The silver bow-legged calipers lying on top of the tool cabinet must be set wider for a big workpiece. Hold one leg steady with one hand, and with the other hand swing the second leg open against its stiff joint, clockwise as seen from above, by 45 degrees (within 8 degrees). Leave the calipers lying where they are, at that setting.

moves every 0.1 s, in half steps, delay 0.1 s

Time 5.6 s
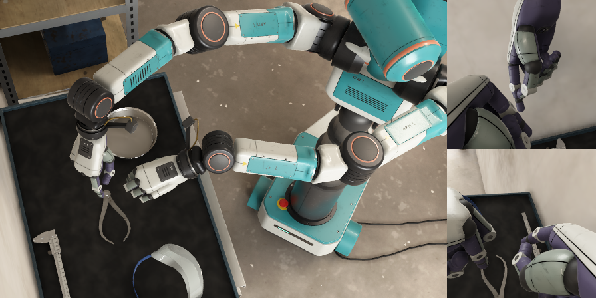C564 R472883423532592522458535416000t533578594i529610616m505529574r492526569l481528564e520845492 L484887417447584508574542552000t521455580i518450619m506463586r491469578l481468570e610869428

hold
R501498502 L501498502
hold
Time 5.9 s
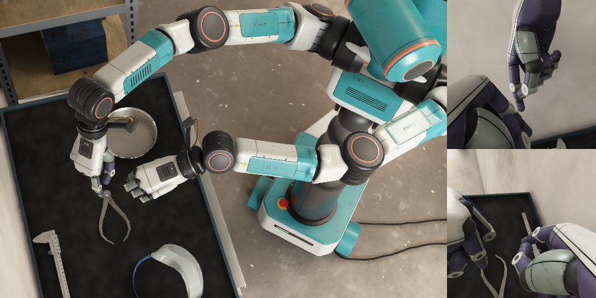C564 R472883423532592522458535416000t533578594i529610616m505529574r492526569l481528564e520845492 L484887417447584507574542552000t521455580i518450619m506463586r491469578l481468570e610869428

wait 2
R500502500 L500502500
R500510500e495516503 L500510500e498528497
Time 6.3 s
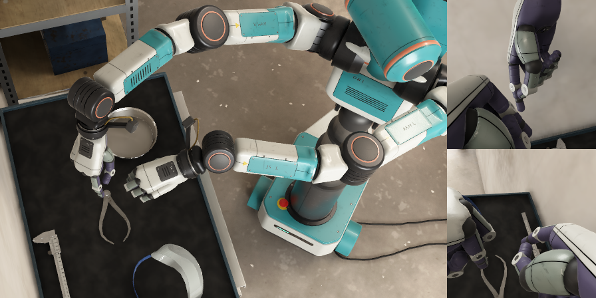C564 R472883423532592522458535416000t533578594i529610616m505529574r492526569l481528564e520845492 L484887417447584507574542552000t521455580i518450619m506463586r491469578l481468570e610869428

R500522500e493528504 L501522502e497550495
R500534500e492538507 L500536500e496560493
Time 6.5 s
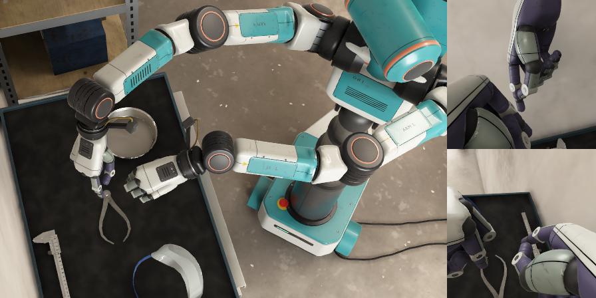C564 R472885423532592522458534416000t533578594i529610616m505529574r492526569l481528564e519848492 L484889417447584508574542552000t521455580i518450619m506463586r491469578l481468570e609875427

R500540500e492542507 L500542500e496564493
R501548502e491546508 L500550500e496572493
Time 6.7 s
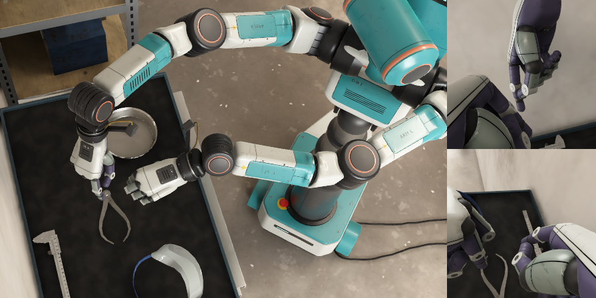C564 R472889423532592522458535416000t533578594i529610616m505529574r492526569l481528564e518853493 L484894417447584508574542552000t521455580i518450619m506463586r491469578l481468570e609882427

R502554499e490548510 L500554500e496574493
R500546500e491546508 L500548500e496566493
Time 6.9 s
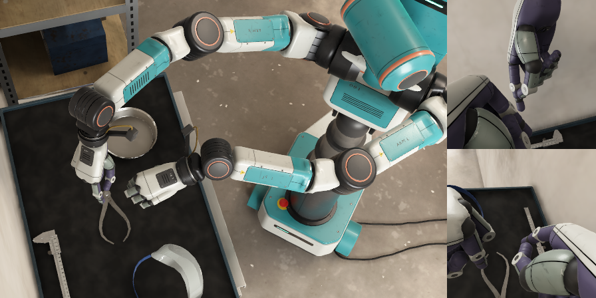C564 R472895423532592522458535416000t533578594i529610616m505529574r492526569l481528564e517858494 L484900417447584507574542552000t521455580i518450619m506463586r491469578l481468570e608890426

R501542502e491544505 L501542502e496560493
R503542501e491544505 L503540501e496558493
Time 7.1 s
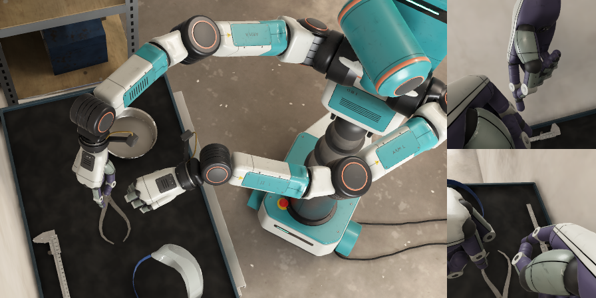C564 R472901423532592522458535416000t533578594i529610616m505529574r492526569l481528564e516863495 L484905417447584508574542552000t521455580i518450619m506463586r491469578l481468570e608897425

R500546500e491544505 L500544500e495562496
R500542500e493542504 L500542500502500499500e495558496
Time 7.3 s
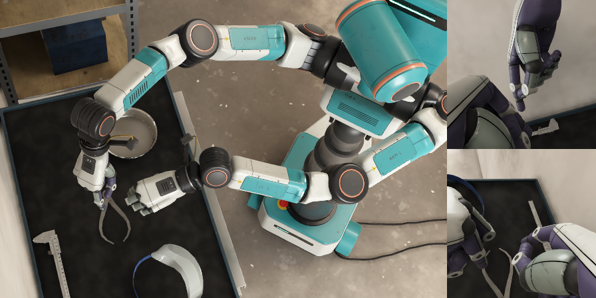C564 R472906423532592522458535416000t533578594i529610616m505529574r492526569l481528564e515868496 L484910417447584507574542552000t521455580i518450619m506463586r491469578l481468570e608904424

R501542502e491544505 L501544502e494558494
R503542501e491544505 L501542502e496560493
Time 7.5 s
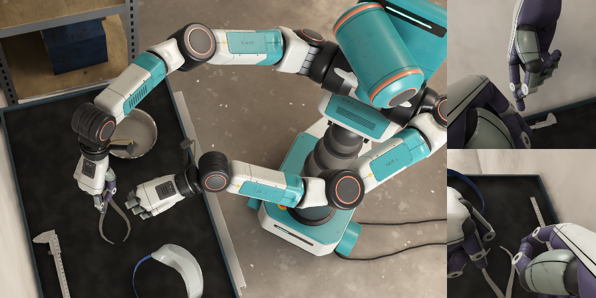C564 R472911423532592522458535416000t533578594i529610616m505529574r492526569l481528564e514873497 L484915417447585508575542552000t521455580i518450619m506463586r491469578l481468570e607910424

R500540500e493544504 L501542502e494560494
R500542500e493544504 L500542500e496558493
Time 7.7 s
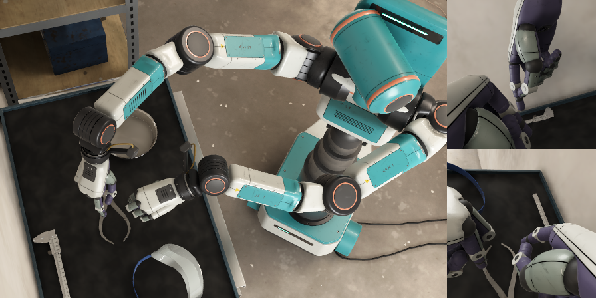C564 R472916423532592522458535416000t533578594i529610616m505529574r492526569l481528564e513878497 L484920417447585508575542552000t521455580i518450619m506463586r491469578l481468570e606917423

R503542501e491544505 L500542500e496556493
R501542502e491544505 L501542502e495558491
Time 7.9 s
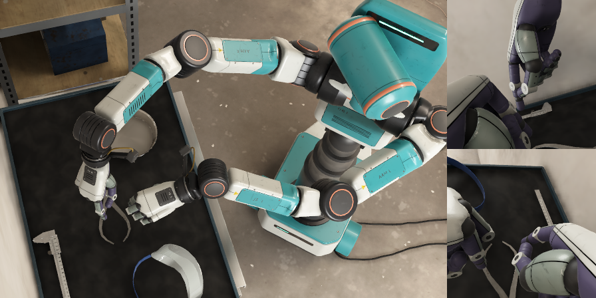C564 R472921423532592522458535416000t533578594i529610616m505529574r492526569l481528564e512883498 L484925417447585508575542552000t521455580i518450619m506463586r491469578l481468570e606924422

R501542502e491544505 L501544502e497558490
R501542502e491544508 L501542502e497556490
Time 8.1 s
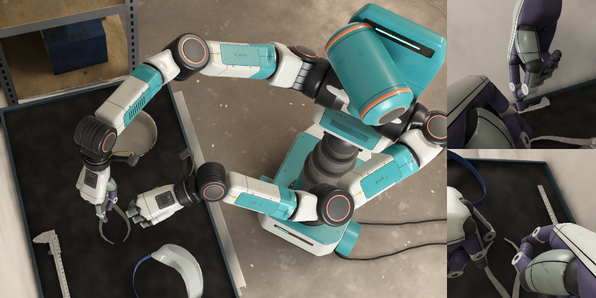C564 R472926423532592522458535416000t533578594i529610616m505529574r492526569l481528564e512888499 L484930417447585508575542552000t521455580i518450619m506463586r491469578l481468570e605930421

R501536502e491542505 L501534502e497550490
R503524501e495538503 L501526502e494542490
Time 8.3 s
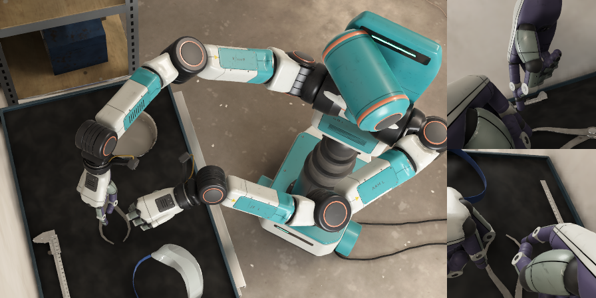C564 R472930423532592522458535416000t533578594i529610616m505529574r492526569l481528564e511892500 L484935417447585508575542552000t521455580i518450619m506463586r491469578l481468570e605936420

R504514502e497524502 L501514502498500501500e496528493
R502504503
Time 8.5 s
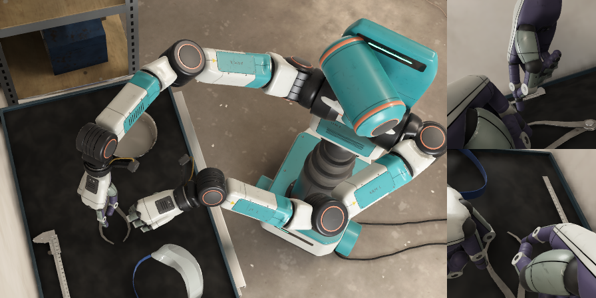C564 R472933423532592522458534416000t533578594i529610616m505529574r492526569l481528564e510896500 L484937417447585508575542552000t521455580i518450619m506463586r491469578l481468570e604939419

L502496503
hold
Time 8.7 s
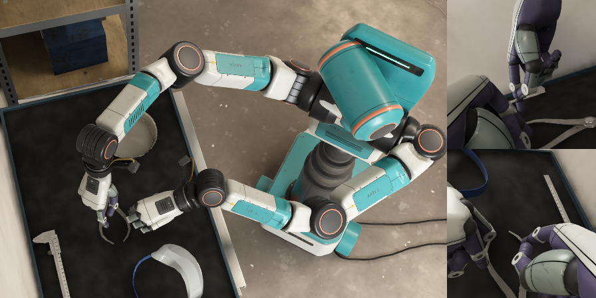C564 R472933423532592522458534416000t533578594i529610616m505529574r492526569l481528564e510895500 L484937417447584507574542552000t521455580i518450619m506463586r491469578l481468570e604939419

hold
hold
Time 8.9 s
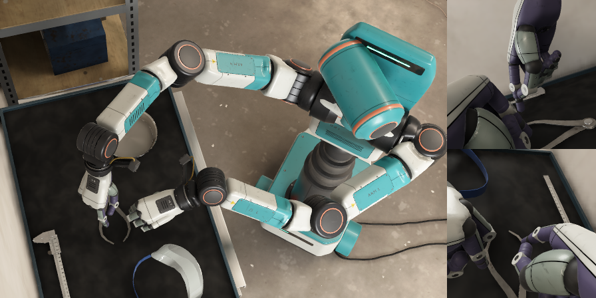C564 R472933423532592522458534416000t533578594i529610616m505529574r492526569l481528564e510895500 L484937417447584507574542552000t521455580i518450619m506463586r491469578l481468570e604939419

R502502499 L490506478502502496500e499472498
R502508496 L480514456504502495500e496442498
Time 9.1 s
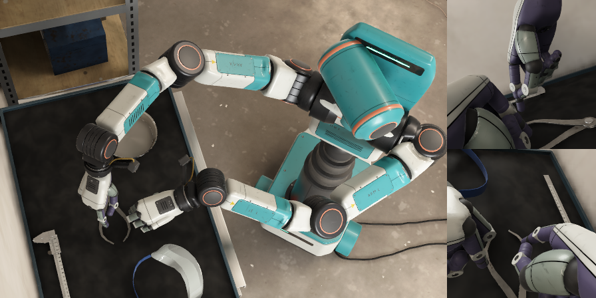C564 R472933423532592522458534416000t533578594i529610616m505529574r492526569l481528564e510896500 L484937417447585508575542552000t521455580i518450619m506463586r491469578l481468570e604937419

R501518497 L486522464e500456493
R500526500 L497530486502498499500e507486492
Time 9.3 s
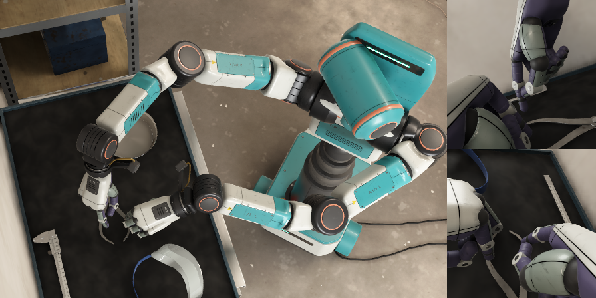C564 R472934423532592522458535416000t533578594i529610616m505529574r492526569l481528564e510896500 L481939411449585509576540552000t521455580i518450619m506463586r491469578l481468570e604931418

R501526502 L500536500e508500491
R502524499 L500534500500500500500e508504491
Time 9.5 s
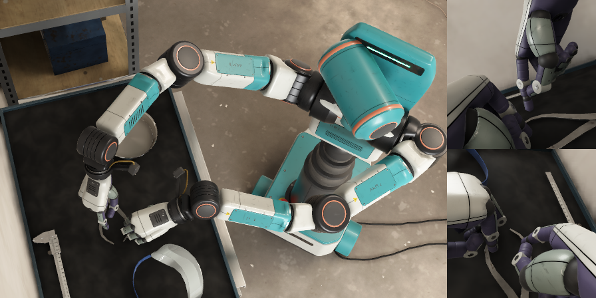C564 R472937423532592522458535416000t533578594i529610616m505529574r492526569l481528564e509897501 L481943411449586510576539553000t521455580i518450619m506463586r491469578l481468570e605931417

R502518499 L502526499e507502492
R501514502 L503520501e503498494
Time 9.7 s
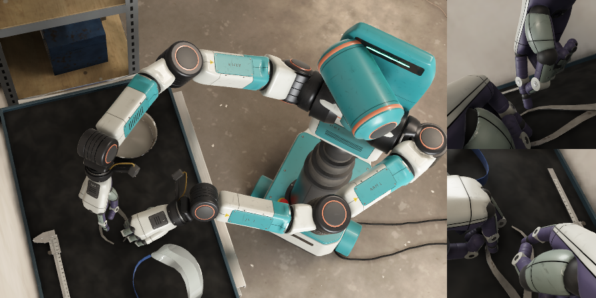C564 R472940423532592522458535416000t533578594i529610616m505529574r492526569l481528564e509898501 L481947411449586510576539552000t521455580i518450619m506463586r491469578l481468570e606931416

L501512502e503502498
hold
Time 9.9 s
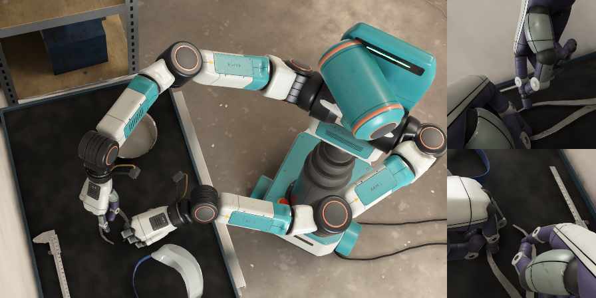C564 R472941423532592522458535416000t533578594i529610616m505529574r492526569l481528564e509898502 L482947411448585509575540552000t521455580i518449620m506463586r491469578l481468570e606931416

Li500502499
hold
